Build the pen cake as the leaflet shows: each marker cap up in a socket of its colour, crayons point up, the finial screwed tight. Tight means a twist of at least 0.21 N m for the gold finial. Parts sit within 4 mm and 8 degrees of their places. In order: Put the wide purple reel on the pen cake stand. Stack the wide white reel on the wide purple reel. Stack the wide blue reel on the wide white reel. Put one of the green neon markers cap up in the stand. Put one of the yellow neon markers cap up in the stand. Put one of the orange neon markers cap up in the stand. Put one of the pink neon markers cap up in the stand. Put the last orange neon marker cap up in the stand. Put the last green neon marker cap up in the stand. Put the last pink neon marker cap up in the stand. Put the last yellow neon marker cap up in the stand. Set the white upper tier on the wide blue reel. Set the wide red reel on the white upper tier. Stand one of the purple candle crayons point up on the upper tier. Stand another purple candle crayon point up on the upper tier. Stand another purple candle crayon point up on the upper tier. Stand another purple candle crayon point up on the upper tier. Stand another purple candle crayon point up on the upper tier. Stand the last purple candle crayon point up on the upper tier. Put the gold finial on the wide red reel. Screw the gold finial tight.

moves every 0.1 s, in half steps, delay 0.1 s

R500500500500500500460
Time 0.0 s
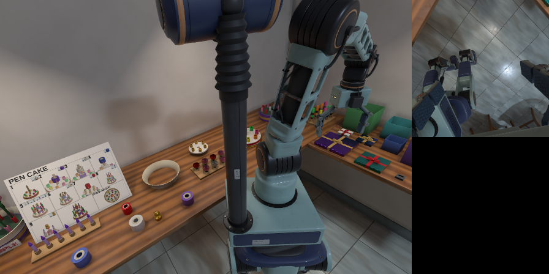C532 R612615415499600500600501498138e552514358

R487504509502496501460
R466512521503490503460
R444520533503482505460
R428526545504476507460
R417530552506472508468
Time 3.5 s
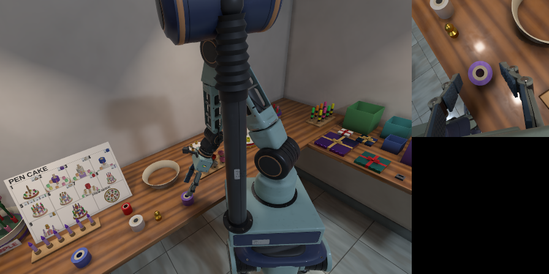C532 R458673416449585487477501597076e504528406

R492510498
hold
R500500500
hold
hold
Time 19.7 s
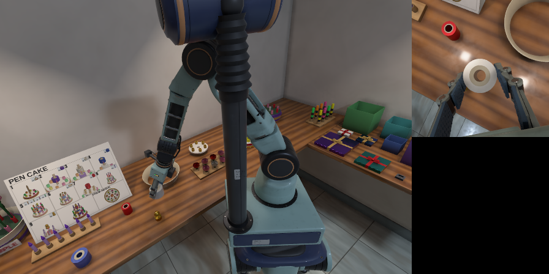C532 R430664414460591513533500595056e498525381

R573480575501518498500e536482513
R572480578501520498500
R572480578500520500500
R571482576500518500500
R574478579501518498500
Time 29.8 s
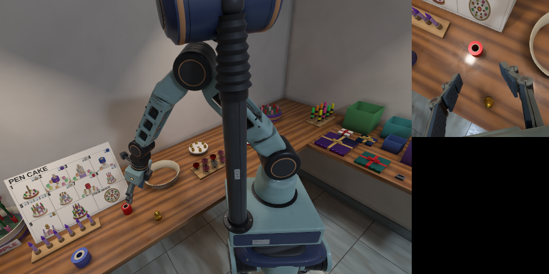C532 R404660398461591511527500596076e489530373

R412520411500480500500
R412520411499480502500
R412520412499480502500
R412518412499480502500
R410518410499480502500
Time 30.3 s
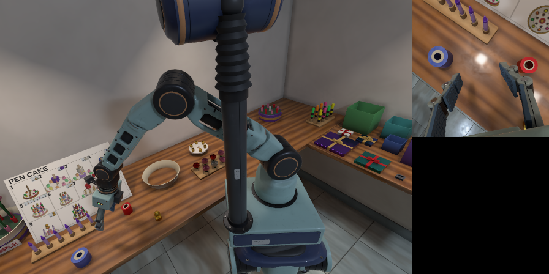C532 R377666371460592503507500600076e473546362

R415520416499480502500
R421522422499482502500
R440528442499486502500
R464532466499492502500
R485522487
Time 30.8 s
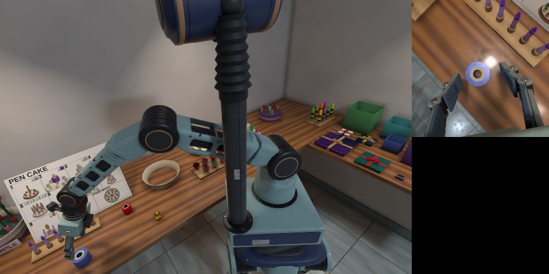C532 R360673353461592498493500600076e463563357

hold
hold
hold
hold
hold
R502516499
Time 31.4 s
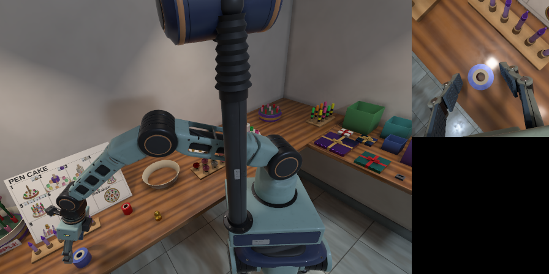C532 R359674352460592497493500600076e462564357

R503532497499500502500
R504544495
R503546497
R502540499e490524493
R500532500e494520494
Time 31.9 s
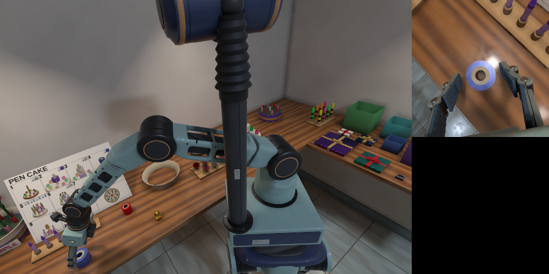C532 R360684351459591497493500600076e460569356

R500518500e498510499
Re500502500
hold
R501500498500500500468
hold
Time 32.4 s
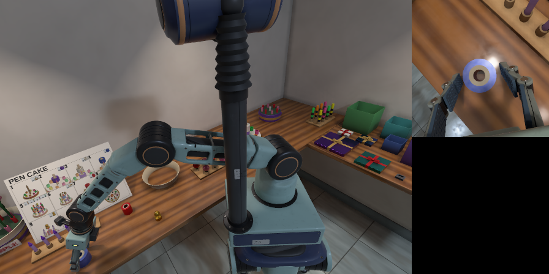C532 R360687351459591497493500600076e460571356

R500500500
hold
hold
hold
hold
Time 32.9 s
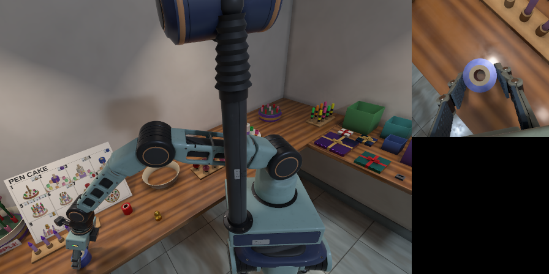C532 R360687351459591497493500600056e460571356

hold
R506480506
R518462518500502500500
R540458541500508500500
R560468562500514500500
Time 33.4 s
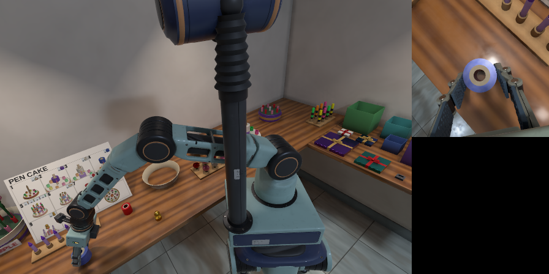C532 R363682354458591497494500600055e463563357

R573472575500518500500
R575476575499518498500
R575478577499518498500
R575478577501516498500
R575480575501516498500
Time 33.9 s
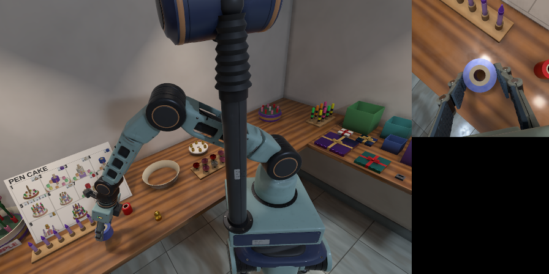C532 R382675374458591503510501599055e473545366

R577480578501518498500
R575478577501518498500
R575478577501516498500
R575478577501516498500
R575478577501518498500
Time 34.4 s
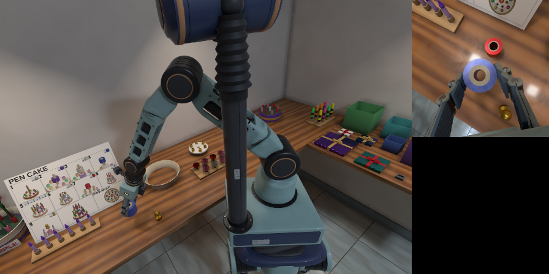C532 R403669396459591510526500597055e484533376

R573480575501518498500
R575480575501516498500
R575480575500516500500
R573478575500518500500
R575478577501518498500
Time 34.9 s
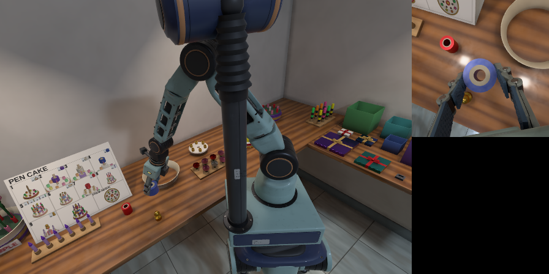C532 R424663417461591517541501591055e498525386

R577478578499518498500
R575480575500516500500
R575480575500516500500
R575478575501516498500
R575478577501518498500
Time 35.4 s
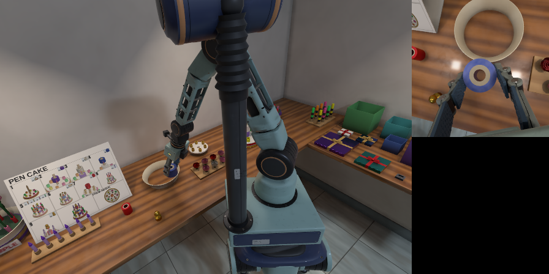C532 R444656438465591522555501584055e512520394

R575480577501518498500
R575478575501516498500
R575478575500516500500
R577478578500518500500e531494507
R577480576501518498500
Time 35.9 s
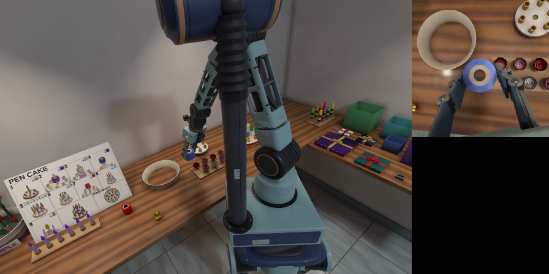C532 R465650459469591527568501574055e524518398

R573478575502518499500
R575478575502518501500
R577480576500516500500
R575480575501516498500
R575478575501518498500
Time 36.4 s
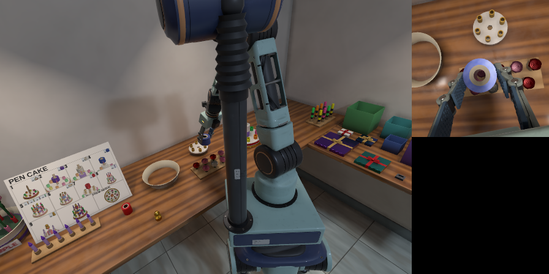C532 R486644480474591532578501562055e530518401

R575478575501518498500
R577478576500518500500
R577478576500518500500
R575478575502516499500
R575478577502516499500
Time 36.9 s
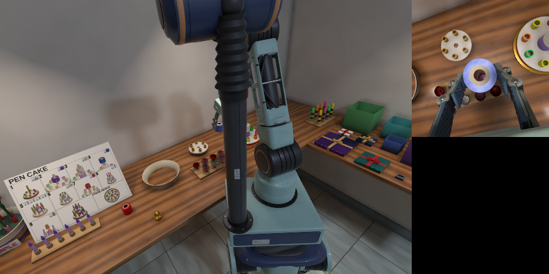C532 R506638501479591535587501548055e533520408

R577478578502518499500
R576478573500518500500
R577476576500518500500
R575478575502516501500
R573478575502516499500
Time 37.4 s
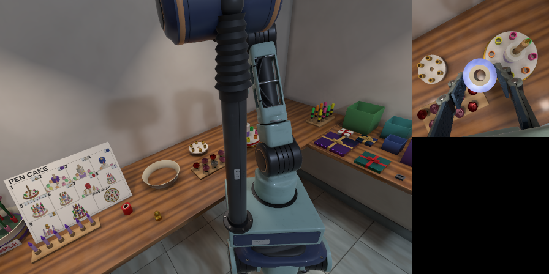C532 R527632522485591538594501534055e536526420

R575480575502518499500
R569486569502516499500e504534547
R550506549502512501500
R524522524502506501500
R508518509
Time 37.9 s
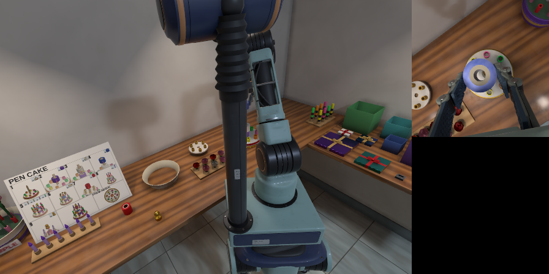C532 R544630539490591540598501522055e538534431

hold
hold
R501512498501500498500
R501524496
R499530498501500498500
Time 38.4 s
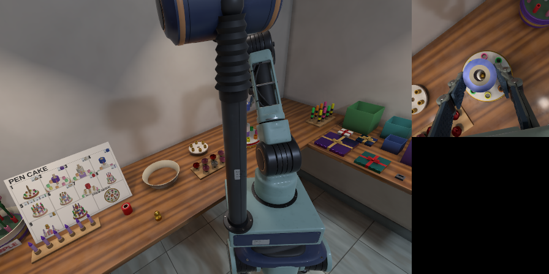C532 R544633539491591540598500521055e537534431

R500530500
R500536500
R500542500
R500552500
R500562500
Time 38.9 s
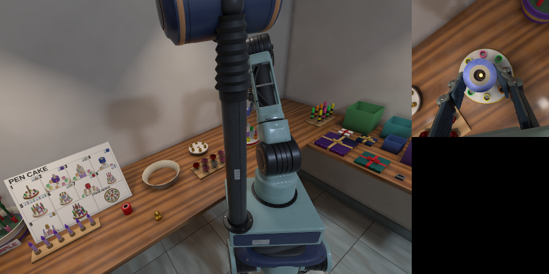C532 R544644539492591541598499521055e538538435

R500562500
R501558498
R500544500
R500530500
R498514499
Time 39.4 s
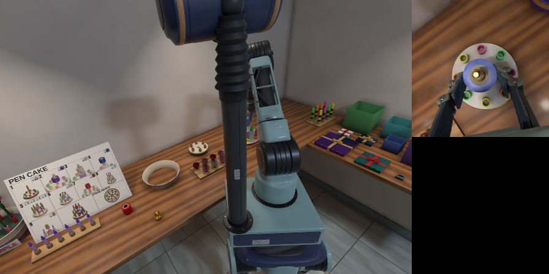C532 R544659539492591541598499521055e540543440

hold
hold
R500504500498500499515
hold
hold
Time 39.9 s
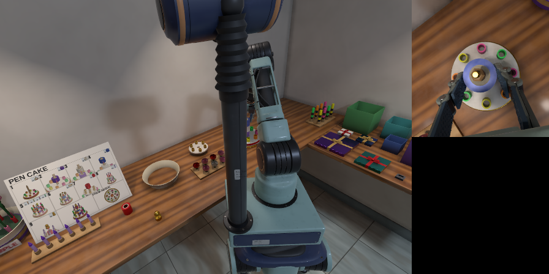C532 R544660539492591540598500521063e540543441

hold
hold
hold
R500476500
R500450500
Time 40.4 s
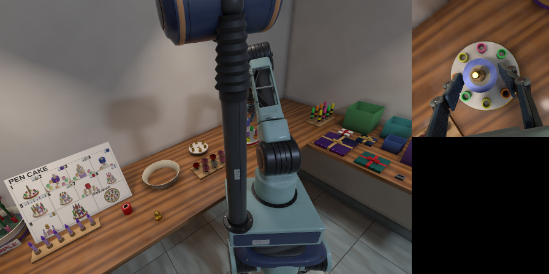C532 R544658539492591540598499521071e539542440

R500424500
R502410499
R518408489498502499500
R539416476496504499463
R563446465496504501500
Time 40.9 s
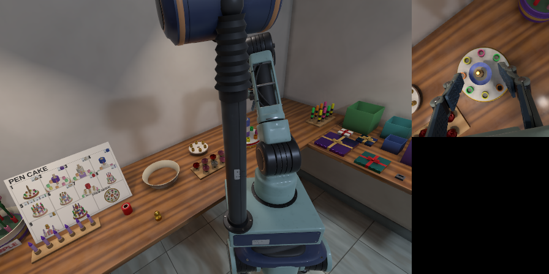C532 R548635536493592539598499520071e539533430

R580474456494506500500e524480476
R591494448492508500500e524486482
R592502446491508501500e529490486
R592508446491506501500
R591508448492506500500
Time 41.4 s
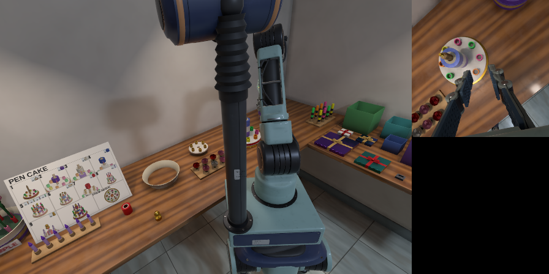C532 R572632523494594534599501514034e547529425

R592508446490508499500
R592508446490508499500
R592510446492506500500
R592510446492506500500
R589508448492508500500
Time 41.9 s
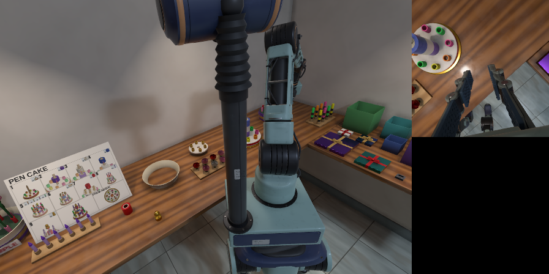C532 R597634509496596527600502507034e556529423

R591508448492508500500
R589508448492508500500
R589508448492508500500
R591508448492506500500
R589508450492506500500
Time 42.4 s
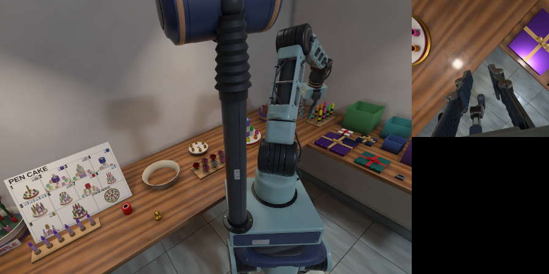C532 R622637495498598520600502500034e567532424

R592508446492508500500
R589508448492508498500e539522510
R592508446492508498500e541526510
R589508450492508500500e546530508
R592508446492508500500e551534503
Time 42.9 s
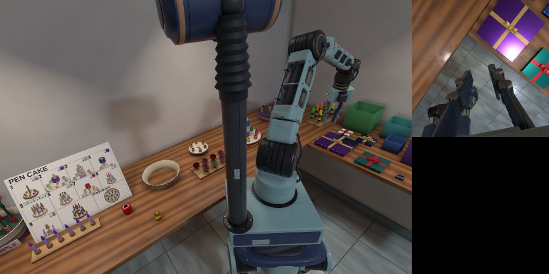C532 R645639482499599513600502494034e576537425

R589508450492506500500e552536501
R589506448492506500500e554540500
R592508446492508498500
R591510448494508498500
R589514450494508500500
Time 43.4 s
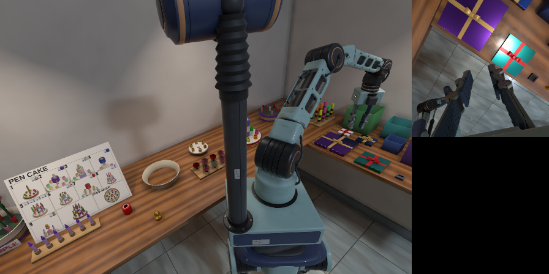C532 R673641466500600505599501486034e595551425

R584526450494506500500
R579538455492506498500
R556546469
R532548485499502498500
R512528495
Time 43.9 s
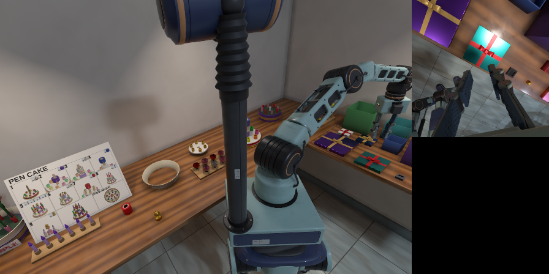C532 R690651456500600501598500482034e610568422

hold
hold
hold
hold
B501498503
B503494508
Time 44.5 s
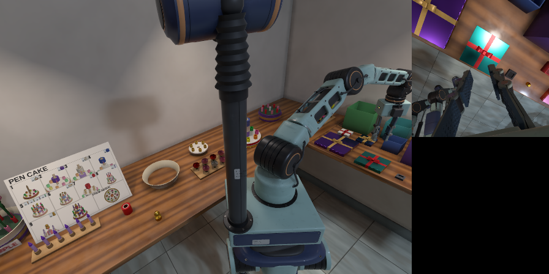C532 R690652456501600501598500482034e610568423

B505489514
B507485519
B510481524
B512478529
B513474534
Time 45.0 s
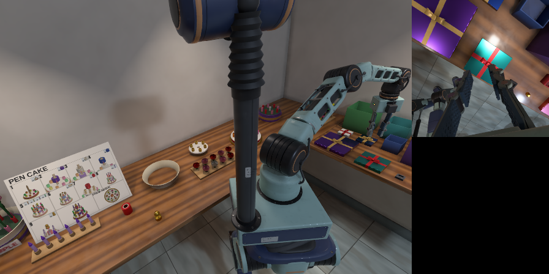C532 R691652470501600501599499489034e614568432

B514471537
B516469540
B517468543
B519466546
B519465547
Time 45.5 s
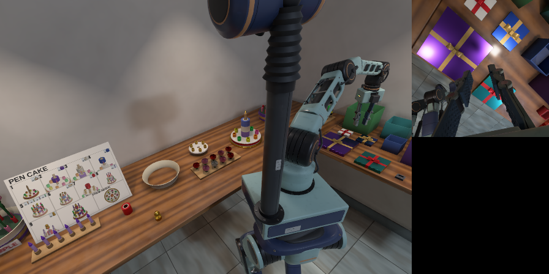C532 R690652501500600501600500504034e619568452

R500500500 B519463549
B519463549
B519464547
B519465546
B518467544
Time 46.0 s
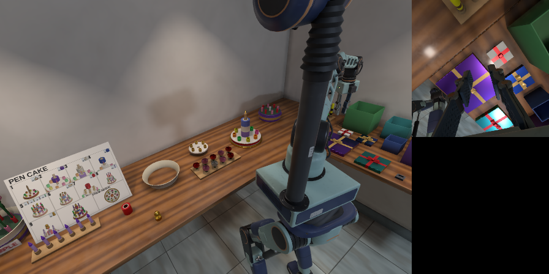C532 R683652537500600501597500522034e622568476

B517467543
B515470539
B514473535
B512477531
B510480527
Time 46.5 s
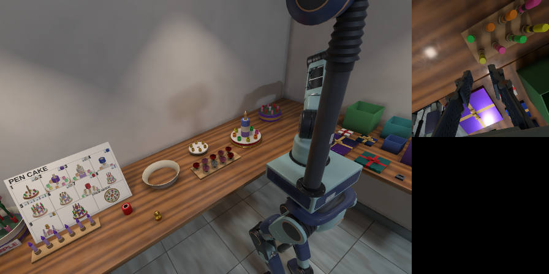C532 R671652565500600501593500537034e621568495

B508483522
B507487517
B504492511
B502496506
hold
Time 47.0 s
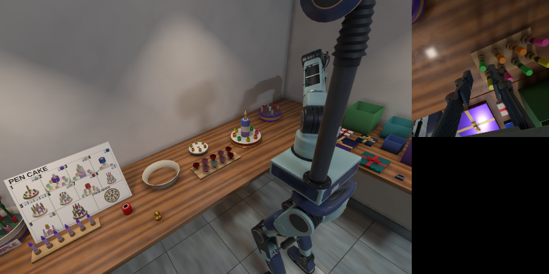C532 R665653577500600501590500543034e619568502

hold
R500502500
R502514501
R506526502498502499500
R504520501
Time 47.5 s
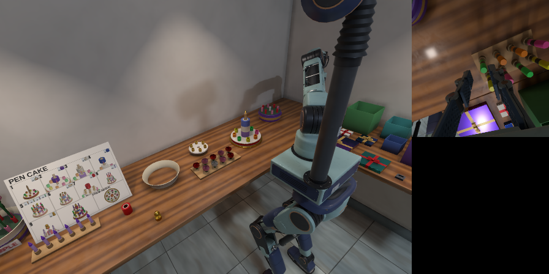C532 R665655577500600501590500543034e620570503

hold
R500500500
R500500500
R501504498
R506512495499500502500
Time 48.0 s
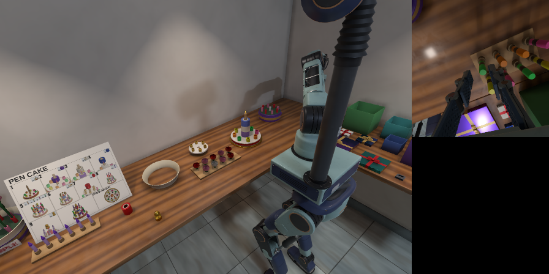C532 R665656577500600500591500542034e620570503

R509526490
R511540493
R506544495
R502540499
R500532500
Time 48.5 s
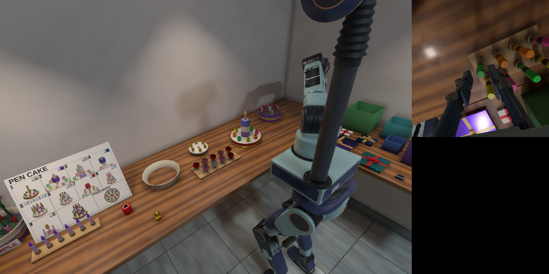C532 R667665575499600500591501542034e622574504

R499516502
hold
hold
R501500498500500500473
hold
R500500500
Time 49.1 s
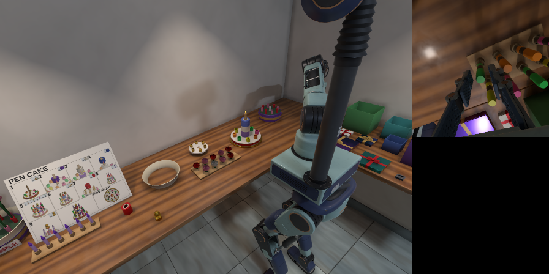C532 R667668575499600500591501542031e622575504

hold
hold
hold
hold
hold
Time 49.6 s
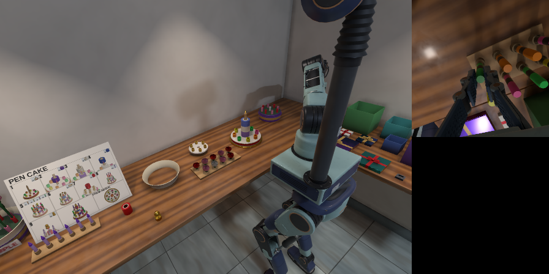C532 R667668575499600500591501542015e622575504

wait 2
R500478500
R494454498
R472446487
R445452475
R421468465
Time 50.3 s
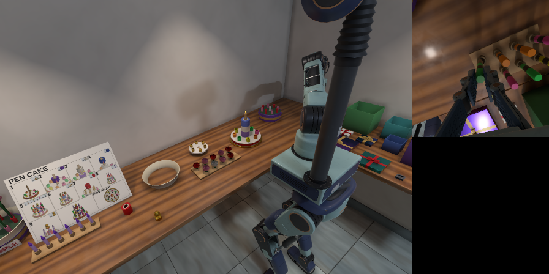C532 R663660574499600500591500542015e616564501

R410484460
R407494457
R403494456e432442469
R402494458e435448468
R406494459e444454464
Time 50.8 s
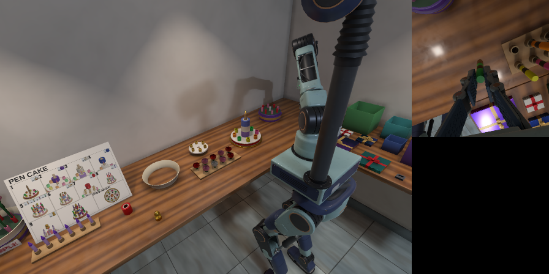C532 R638656562500600500591500542015e597545492

R406496459499500502500e449458461
R404496458
R404494458
R404494458
R406494459
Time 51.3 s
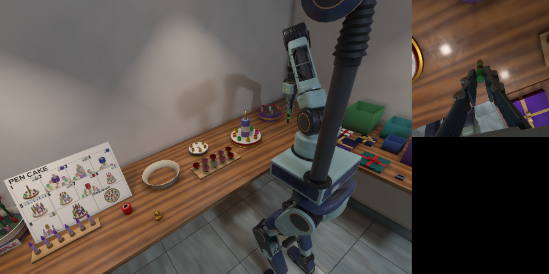C532 R612654550500600501591500542015e584534481

R404496458
R404496458
R404494458
R405494461
R401494461499498502500
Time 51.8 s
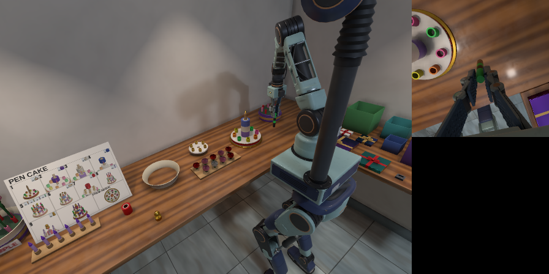C532 R585653538500600500591500542015e574527469

R403496462
R401496461e465492464
R402494466
R403494468
R399494469
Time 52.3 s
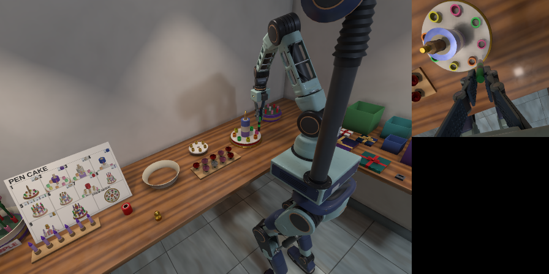C532 R559651528500600500590500543015e566525459

R399496475
R400498492
R404502506
R436516510
R471528506
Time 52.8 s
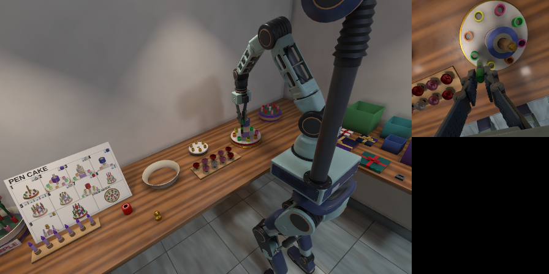C532 R532651525501600499590500543015e555530459

R491522501
hold
hold
hold
R504504501
